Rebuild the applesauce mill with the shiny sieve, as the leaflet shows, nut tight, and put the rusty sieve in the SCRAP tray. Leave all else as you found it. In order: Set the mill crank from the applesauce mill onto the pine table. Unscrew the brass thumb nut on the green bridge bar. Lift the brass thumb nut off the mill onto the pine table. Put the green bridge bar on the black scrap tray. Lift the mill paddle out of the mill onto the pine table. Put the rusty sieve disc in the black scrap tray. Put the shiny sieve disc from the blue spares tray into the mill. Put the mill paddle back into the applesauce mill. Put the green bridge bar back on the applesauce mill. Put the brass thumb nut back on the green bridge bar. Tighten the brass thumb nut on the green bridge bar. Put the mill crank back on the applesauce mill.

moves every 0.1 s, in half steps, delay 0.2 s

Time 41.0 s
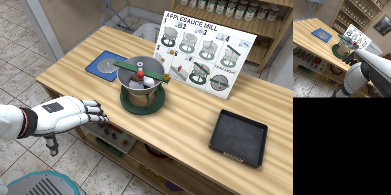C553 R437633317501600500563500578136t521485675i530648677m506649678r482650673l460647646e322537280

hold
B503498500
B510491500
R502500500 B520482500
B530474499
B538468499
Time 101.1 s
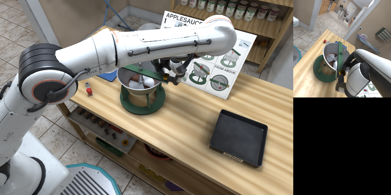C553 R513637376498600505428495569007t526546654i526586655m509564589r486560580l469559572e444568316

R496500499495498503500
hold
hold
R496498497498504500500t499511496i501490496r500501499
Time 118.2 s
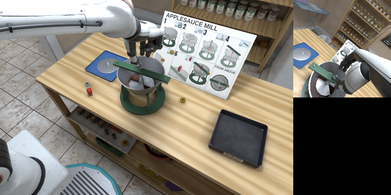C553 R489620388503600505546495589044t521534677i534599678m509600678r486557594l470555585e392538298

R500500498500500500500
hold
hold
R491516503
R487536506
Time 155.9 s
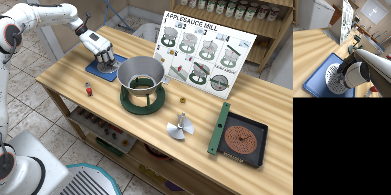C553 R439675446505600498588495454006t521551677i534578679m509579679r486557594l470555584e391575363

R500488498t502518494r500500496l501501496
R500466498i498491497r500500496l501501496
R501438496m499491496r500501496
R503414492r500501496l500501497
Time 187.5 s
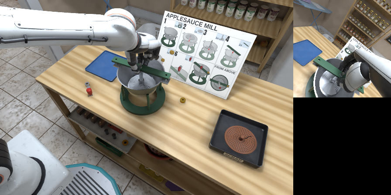C553 R487632389500600504544497590024t520544676i533589677m508589678r486561579l469559572e395538300

R498504498500500500500
R498502498500496500500
R498502498
R500500498500498500500
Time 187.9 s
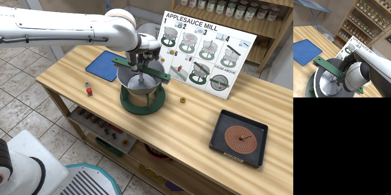C553 R487633389500600503544497590024t521543676i533589677m509589678r486561579l469559572e395539300

R498498498500502500500
R498496498500508500500
R498498500500508500500
Rt502524492m499488495
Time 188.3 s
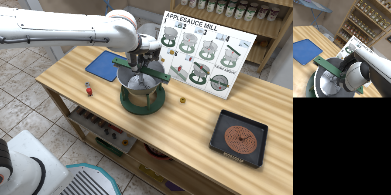C553 R487633389500600503545498590024t521543676i533589677m509589678r486561579l469559572e396539300

R498500498
R498502498500496500500
R500504498
R500506498
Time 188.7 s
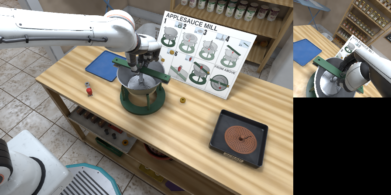C553 R487634389500600503547498588024t521543676i533589677m509589678r486561579l469559572e395539300

R498508498
R498508498
R498512498t503526492m500487495
R498514498
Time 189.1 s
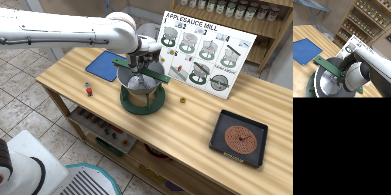C553 R487635389500600503545497589024t521543676i533589677m509589678r486561579l469559572e396539301

R500498500500500500500
R498498500
hold
R498498498
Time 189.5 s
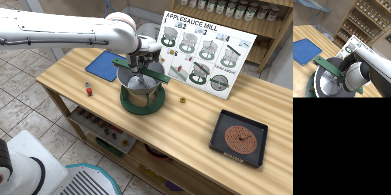C553 R487635389500600503545497589024t521543676i533589677m509589678r486561579l469559572e396539301

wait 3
R498500498
R498502498
R498506498500498500500
R498506498
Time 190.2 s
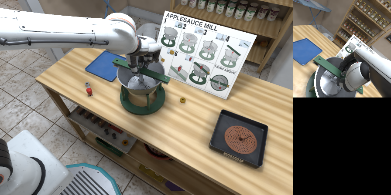C553 R487635389500600503545497589024t521543676i533589677m509589678r486561579l469559572e396539301

R498506498
R498504498t502525492i499488496
R498504498
hold
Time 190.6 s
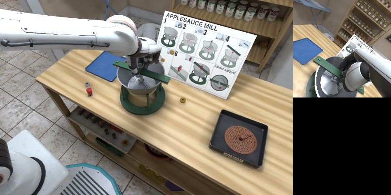C553 R487637389500600503545497589024t522543676i533589677m509589678r486561579l469559572e396539301

hold
R498500498t501514496i499493498m499493497
R498496498t500501500i500499500m500499500
R498494498t500499500i500501500m500501500
R498488498t500499500i500501500m500501500
R498470498t500498500i500502500m500502500
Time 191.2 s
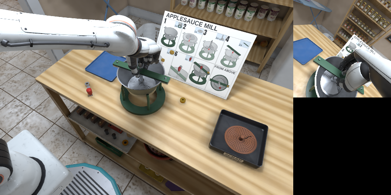C553 R487636389500600503545497589026t522542677i534590678m509589678r486561579l469559572e396539301

R500448498t500498500i500502500m500502500
R500428498t500493500i500508500m500509500r500499502l500499502
R500418498t500493500r500497509l501497508
R500426500r500499507l501498505
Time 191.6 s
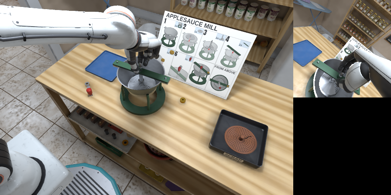C553 R487629389500600503545497589032t522540677i534593678m509592678r486561579l469559572e395538300

R500448500i500502500r500499504l502497505
R500474500t500499500r500500503l501498504
hold
Rr500500503
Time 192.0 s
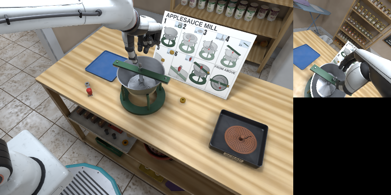C553 R487615389500600503545497589045t521533677i534600678m509600678r486558587l470555579e392538298

Rr500500503l500500502
R498498498
Rt500495501i499507502m499495497r500499502
Rt500480503i496523504m498476480r500499502
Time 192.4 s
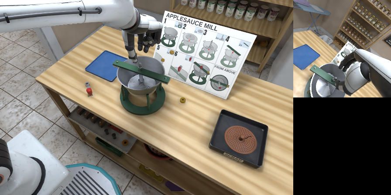C553 R488615389500600503545497589045t521533677i534600678m509600678r486558591l469554583e392538298

Rt500464501i495538501m498467457l501501501
Rt500460497i493538496m501471439
Rt500472496i491523495
hold
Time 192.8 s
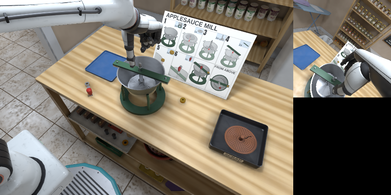C553 R487615389500600503545497589066t521512679i531625682m507574654r486557593l470555584e392538298

Ri496502499m500500492
Rm500501494
R502496498t500502501i499496501m500501496
R519488495500494500500t500508501i500489501
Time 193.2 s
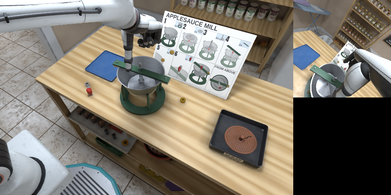C553 R487615389500600503545497589098t521485675i521647677m509561608r486557594l470555584e392538298

R540480492500488500500t500511501i500490501
R571490487500480500500t500513501i500490500
R592506482500474500500i500488500
R602528480502472500500i500488500
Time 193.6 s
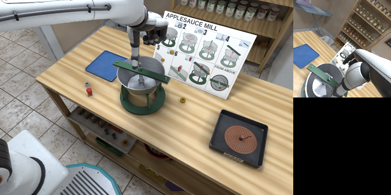C553 R494612388500600503539497592085t521493677i521636678m509562605r486557594l470555584e396539300

R598544481502474500500t500503498i500488500
R590558482500476498500t500509499i500488500
R583570485500476498500t500511500i500488495
R571580487502480498500t500512500i500488487
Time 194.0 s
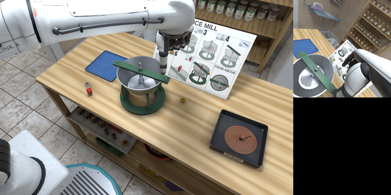C553 R515619384499600503519497598067t521502677i521620678m509562605r486557594l470555584e417546307

R561590487502482498500t500512500i502488480
R549594487502486498500t500510496i502490485
R542600490500488498500t500509491i502492492
R531604493500492498500t501510484i501497498
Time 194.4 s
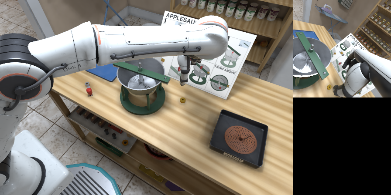C553 R530637381499600504503496600043t521518676i523602660m509562605r486557594l470555584e437559311

R523606495500494498500t501509482i500497500
R515602496500496498500t502511487
R509596497t499502502i500496499
R502576498t500510502i502487495m500500496r500500497l500501497
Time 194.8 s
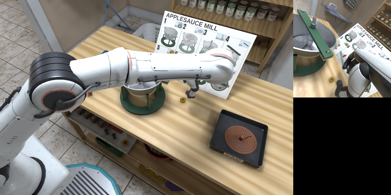C553 R537660380499600503496496600026t523531658i524596657m509562605r486557594l470555584e448572313

R500556500t500500498i500501500m500500501r500500501l500500501
R498524500t501500495i499504502m500500501r500500501l500500501
R496506499500500498500t501497497i499507502
Rt501501499
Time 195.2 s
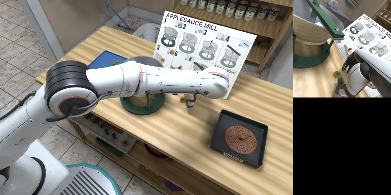C553 R539676380499600503496496600018t523538656i525592655m509562604r486557593l470556584e453579315

hold
hold
Rt500501500
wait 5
R496498501
R494502501
R492506501
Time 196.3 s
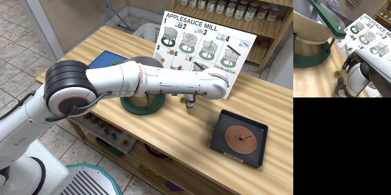C553 R538676380500600504496496600020t524538655i524596656m509562605r486557594l470556585e453578315

R492508501500498500500
R492508501
R492508501
R492506501
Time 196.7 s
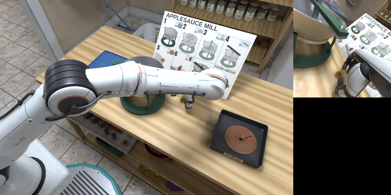C553 R538677380500600504496496600020t524538655i524596656m509562605r486557594l470556585e452578315

R496506499
R498508500
R498510500
R498510500
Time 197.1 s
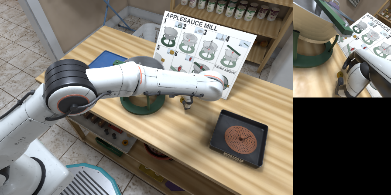C553 R536679380499600504495496600020t524538655i524596656m509562605r486557594l470556585e452578315

R498508500
R498508500
R498508498
R498508498
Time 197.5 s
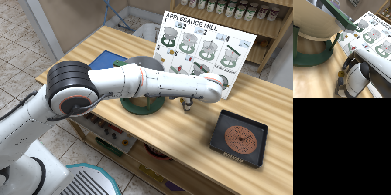C553 R536682380499600504495496600020t524538655i524596656m509562605r486557594l470556585e453579315

R498508500
R498498500
hold
hold
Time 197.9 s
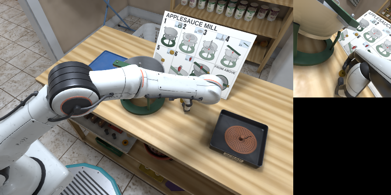C553 R536683380499600504495496600019t524538654i524596656m509562605r486557594l470556585e453580315

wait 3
Rt500505500i500495500
Rt500510500i501489500
Rt500511500i501488500
Ri500495500
Rt500496499i500498499
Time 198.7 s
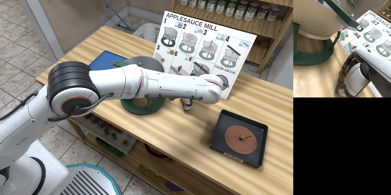C553 R536683380499600503495496600016t524540654i524593656m509562605r486557594l470556585e453580315

Rt501501497i501493496m500500497r500500497l501500497
Rt501507495i502488494m500500495r500500496l501501496
Rt501511495r500500496
R498484500t501514495i502487495m500500495r500500496l501501496
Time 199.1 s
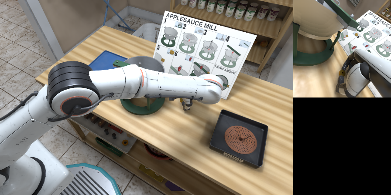C553 R536683380499600504495496600009t524543654i525586656m509561604r486557593l470556584e453580315

R498464500m500500496r500500496
R496438499502498498500t502513496m500500496r500501496l501501497
R494416499m500500496r500501496l500501497
R492404499500494500500m500500496r500501496l500501497
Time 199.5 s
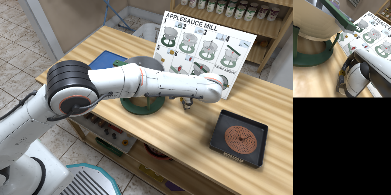C553 R536680380500600504495496600007t524545653i525585656m509562597r486557587l470557579e452578315

R488400498498488502500m500500496r499501496l500501497
R482398497498482502500m500501496r499501496l500501497
R476400496500476502500
R472410498500470502500m500502498r500502498
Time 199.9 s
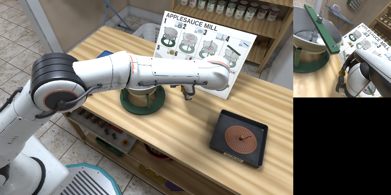C553 R535661380500600504490496599007t524545654i525585656m509562592r486558583l470558575e448572314

R470422497500466502500
R468434497497466504500
R468446495497466504500
R466456495499466504500
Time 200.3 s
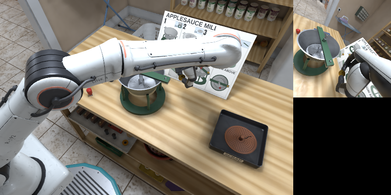C553 R530641380501600505469496595008t524545654i525585656m509564589r486560580l469559573e447570314

R466466497499466504500
R466474497497466504500
R466480497497466504500
R466488497497466504500
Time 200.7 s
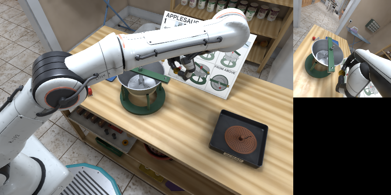C553 R523631379499600505446496584008t524545654i525585656m509564589r486560580l469559573e449573316

R468496497497468504500
R472506498497472504500
R478516499497478504500
R484516498498488502500
